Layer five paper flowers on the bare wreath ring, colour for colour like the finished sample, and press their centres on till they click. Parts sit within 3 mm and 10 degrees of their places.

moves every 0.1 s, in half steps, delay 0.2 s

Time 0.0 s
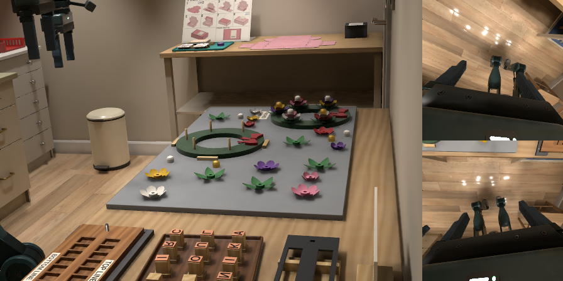C517 R412541553500600500499500400110e384499485 L400559635500600500498500400110e359488696

hold
B502501499
B509504497
B518507494
B528511491
B537515487
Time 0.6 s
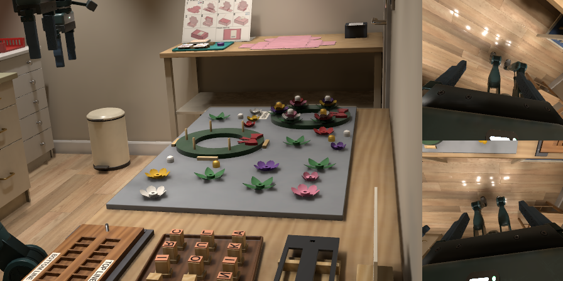C517 R414541553501600500498500400110e385499486 L402559635500600500497500400110e361488696

B545518485
B552521483
B557523481
B562524479
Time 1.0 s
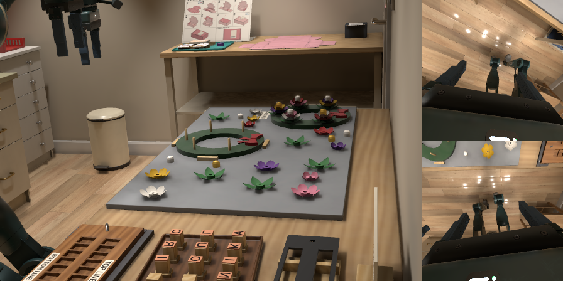C517 R432541556501600500494500400110e401499490 L424559638500600500493500400110e386488701

B564525478
B566526477
B566526477
B566525478
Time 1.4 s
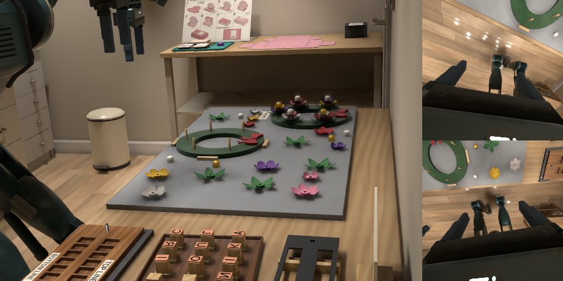C517 R457541558500600500488500401110e422499494 L454559641500600500487500401110e420488706

B563524479
B559523480
B554522481
B548519484
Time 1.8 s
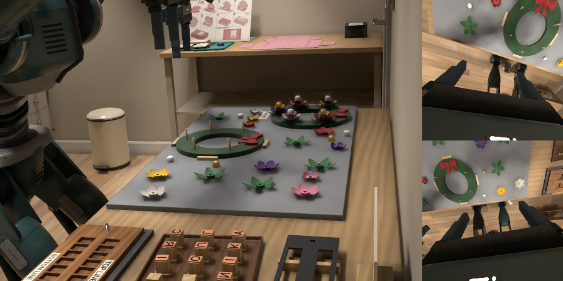C517 R479541559500600500482500402110e438499496 L481560641500600500481500402110e447488708

B540516486
B532513489
B523509492
B513506496
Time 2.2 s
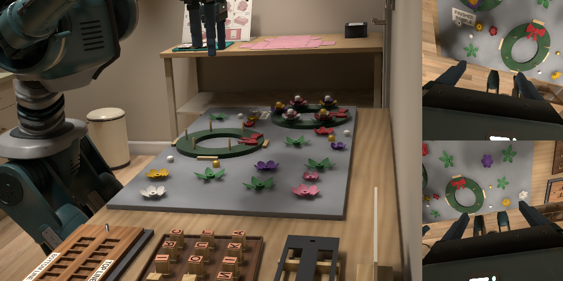C517 R498541558500600500478500403110e454499498 L503560641499600500477500403110e474488709

hold
hold
hold
hold
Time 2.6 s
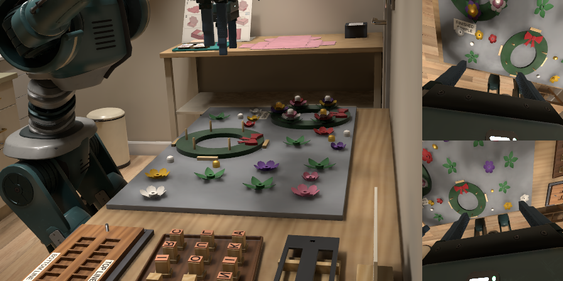C517 R502541558500600500477500403110e460499499 L509559641500600500476500403110e482488709

hold
hold
hold
L500500503
L506498512501498498500
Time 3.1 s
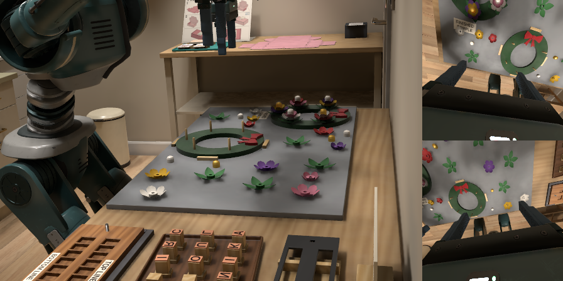C517 R502541558500600500477500403110e459499499 L508559641500600500476500403110e482488709

L516494528501496496500
L523490546502494494500e473506527
L529486563503492492500e463508534
L531486577505490491500e457514542
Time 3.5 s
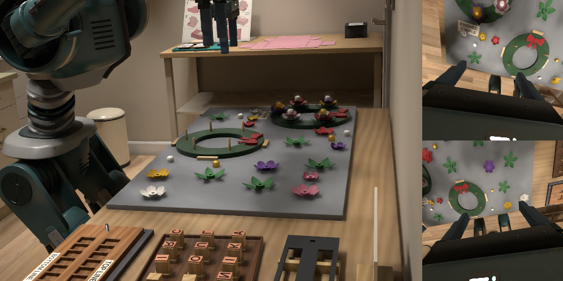C517 R502541558500600500477500403110e460499499 L511559645502600500477501403110e481489711

L529488589505488491500e452526549
L525494598505488491500e448536553
L520500602503488492500e447548552
L514508600502490497500e451558550
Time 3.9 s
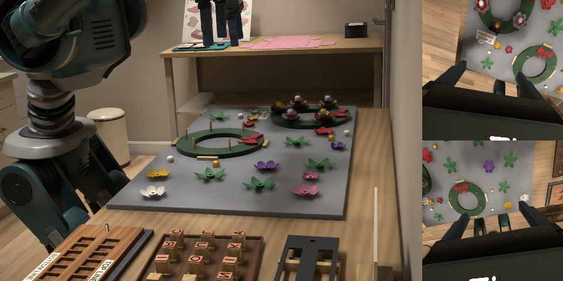C517 R502541558500600500477500403110e460499499 L517556661508600503485504401110e472492720

L506520593500494500500e458572544
L501530580500498503500e465576538
L499540563499502504500e478582528
L498546544498506506500e491586518
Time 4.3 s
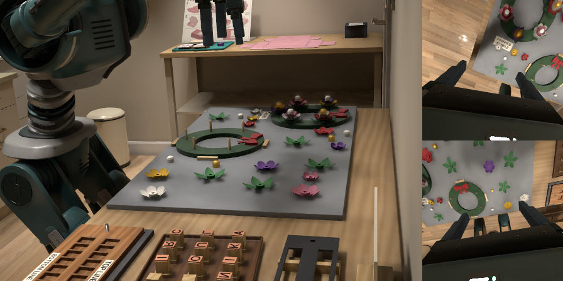C517 R502541558500600500477500403110e460499499 L519560683509600503490504401110e460509732

L499550527497510508500e499584512
L500550513498514509500e508578503
L503546500499516507500e518570496
L506540489499516507500e522564492
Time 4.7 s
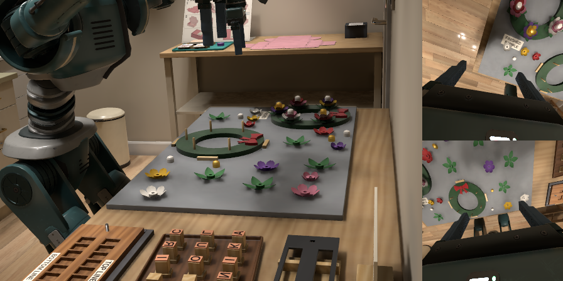C517 R502541558500600500477500403110e460499499 L520569689505600500483501401110e459527735

L508532483499518504500
L506524482499516504500
L505520484500512503500e520534488
L505512487502510501500e515520491
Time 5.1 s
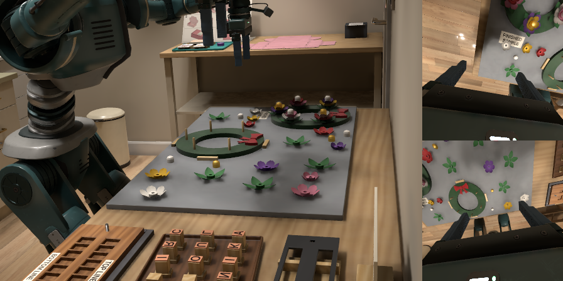C517 R502541558500600500477500403110e460499499 L521576687501600499472500404110e463536734

L503506492e511510493
L501502496e505504497
Le500502500
hold
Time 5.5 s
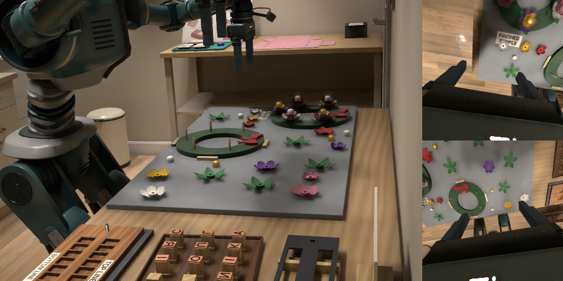C517 R502541558500600500477500403110e460499499 L522578684500600500467500406110e466541731

hold
R498518496 L505504484e515512491
R495538491500498500500 L511510463e534522479
R491562485 L520516439e551532467
R488578480500496500466 L525520423500500500466e565526457
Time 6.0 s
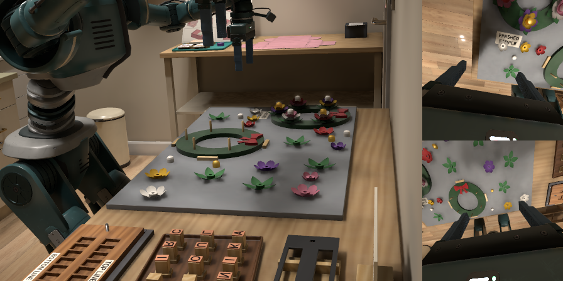C517 R501543558500600500477500403110e459501497 L522579682500600500467500406110e469544730

R486592479500494500500 L529522408e571522449
R486598476 L529524401500502500500e573512443
R484602475500496500500 L530526397e572502440
R484602475500496500500 L530526397e568496439
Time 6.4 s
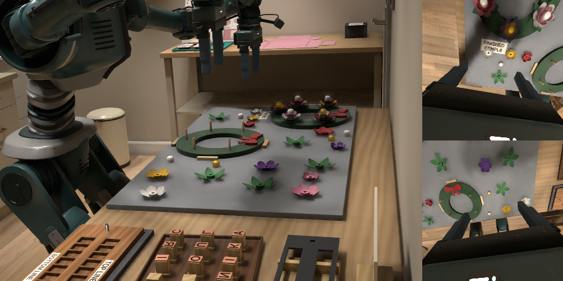C517 R499558555500600500479500402101e458507493 L527582668500600500467500406098e479548723

R483602476500494500500 L530526399
R483602476 L530526399e558512423
R484604475500496500500 L529526398e554504421
R486600476500496500500 L530526399
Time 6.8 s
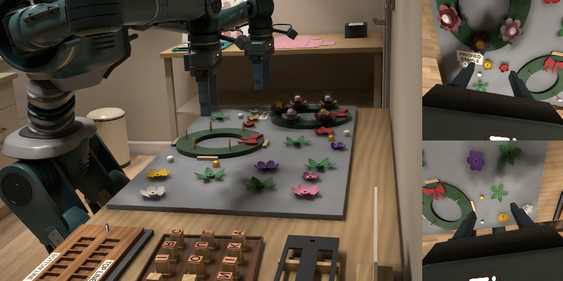C517 R495582549500600500483500401076e454520487 L534588644500600500466500406076e497550704

R488580483500494500500 L530526399
R493556489 L529526398
R498528496 L530526397
R498510499 L530526397
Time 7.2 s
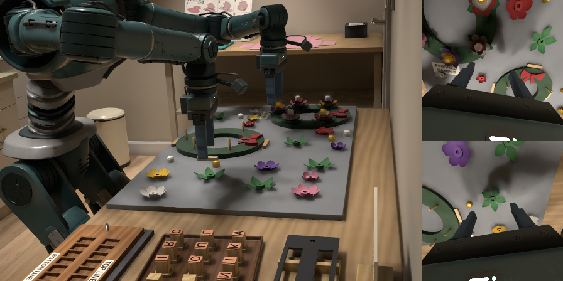C517 R493600545500600500487500401076e452528485 L540594623499600500466500406076e506551686

R500500500 L530526399499502502500
R500498500500498500500 L527528404
L522528426
L515526451
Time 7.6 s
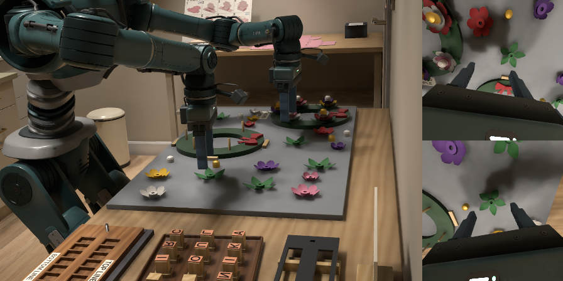C517 R492603544500600500487500401076e452528485 L546599602499600500466500406076e510551664

R500500500 L507516478
L501506493498500499500
hold
L502500501
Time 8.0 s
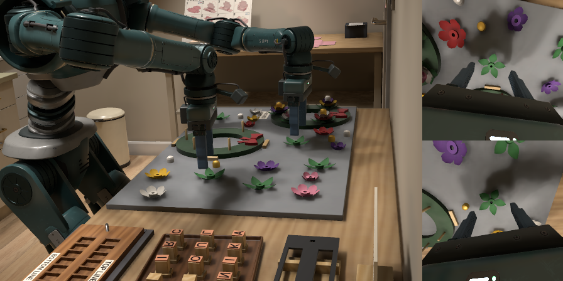C517 R493603545500600500488500401076e452528485 L549603592499600500466500406076e510552656

hold
hold
hold
R499520502
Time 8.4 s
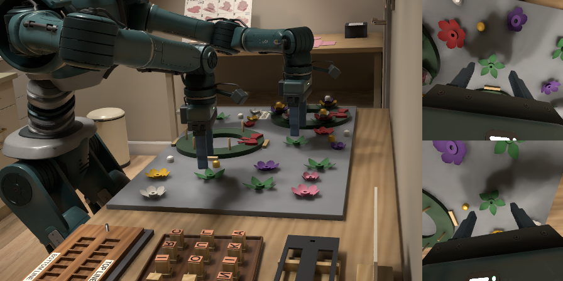C517 R493603544500600500488500401076e452528485 L549603592499600499466499406076e510552657

R498540503501502498500
R498542503
R499528502500500500497
R499516502500500500496
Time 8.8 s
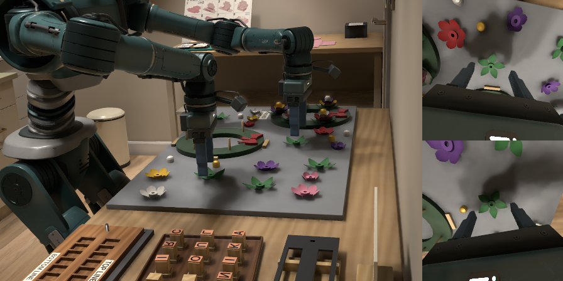C517 R492608545500600500487500401076e453530486 L549603592499600499466499406076e510552657

hold
R500502500500500500497
hold
R500500500500500500497
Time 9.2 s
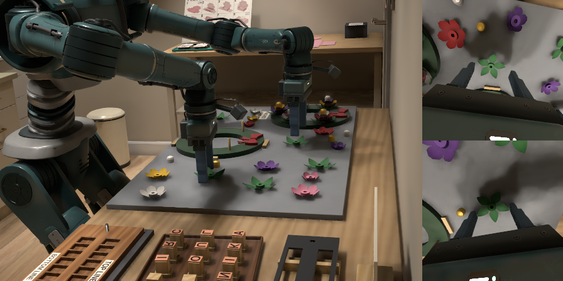C517 R492611545500600500487500401069e453533486 L549603592499600499466499406076e510552657

hold
hold
hold
hold
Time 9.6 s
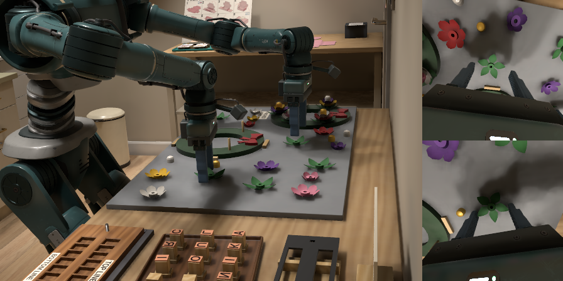C517 R492611545500600500487500401066e453533486 L549603593499600499466499406076e510552657

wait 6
R500498500
R500484500500498500500
R499466504500496500500e500478500 Le499500502
R496450522500494500500e509470505
R490446543500492500500
R483458568500492500500
